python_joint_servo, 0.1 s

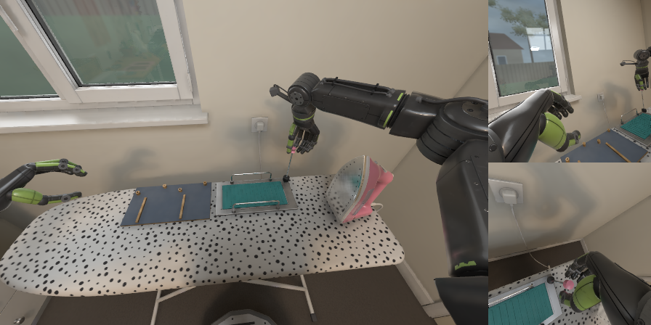R joints 103 35 -103 77 83 -89 95, 575 -226 1041, -20 24 -95, 58 -76 -31, 30, tips 16 25 124, 21 68 125, 4 73 125, -13 69 122, -27 70 109. L joints 116 105 -123 107 164 -35 -57, 427 373 1096, 37 -68 -63, -79 14 -60, 36, tips 15 -22 124, 21 -73 126, 4 -72 125, -13 -73 121, -28 -75 109. Torso joints 458. Base. Head -6 43. Camera 105 -7 1432, 73 -7 -68, -10 -100 0
right.servo_j([1.792, 0.603, -1.795, 1.352, 1.442, -1.550, 1.650])
right.gripper.move(0.030)
right.move_thumb(0.016, 0.025, 0.124)
right.move_index(0.021, 0.068, 0.125)
right.move_middle(0.004, 0.073, 0.125)
right.move_ring(-0.013, 0.069, 0.122)
right.move_little(-0.027, 0.070, 0.109)
left.servo_j([2.032, 1.834, -2.138, 1.865, 2.862, -0.611, -1.000])
left.gripper.move(0.036)
left.move_thumb(0.015, -0.022, 0.124)
left.move_index(0.021, -0.073, 0.126)
left.move_middle(0.004, -0.072, 0.125)
left.move_ring(-0.013, -0.073, 0.121)
left.move_little(-0.028, -0.075, 0.109)
torso.move(0.458)
base.move(0.000, 0.000, 0.000)
head.move(-0.098, 0.750)

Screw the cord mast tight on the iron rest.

right.servo_j([1.773, 0.668, -1.753, 1.394, 1.440, -1.409, 1.148])
right.gripper.move(0.028)
right.move_middle(0.004, 0.068, 0.125)
right.move_ring(-0.013, 0.068, 0.122)
right.move_little(-0.028, 0.070, 0.109)
left.servo_j([2.032, 1.834, -2.138, 1.866, 2.862, -0.611, -0.999])
left.move_thumb(0.015, -0.021, 0.124)
left.move_index(0.021, -0.072, 0.125)
head.move(-0.100, 0.750)
